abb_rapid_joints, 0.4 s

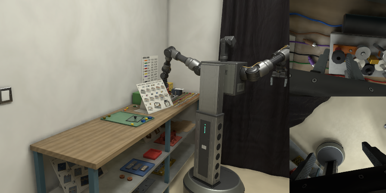R joints 123 28 -122 90 -74 29 148, 568 -274 256, 0 0 -100, 0 -100 0, 110. L joints 24 122 -95 101 -21 19 7, 59 736 82, 0 0 -100, 96 30 0, 39. Torso joints 761. Base. Camera -1844 -1158 612, 63 75 -20, 76 -65 0
T_ROB_R: MoveAbsJ [123.1,27.8,-122.4,90.2,-74.4,28.9,148.0], vmax, fine, tool0;
T_ROB_R: g_MoveTo 110.0;
T_ROB_L: MoveAbsJ [24.1,122.4,-94.5,100.7,-21.3,19.4,7.2], vmax, fine, tool0;
T_ROB_L: g_MoveTo 39.0;
Set_torso [761.1];
Set_base [0.0,0.0,0.0];

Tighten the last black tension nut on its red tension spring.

T_ROB_L: MoveAbsJ [35.1,122.6,-94.6,99.9,-33.2,18.2,60.0], vmax, fine, tool0;
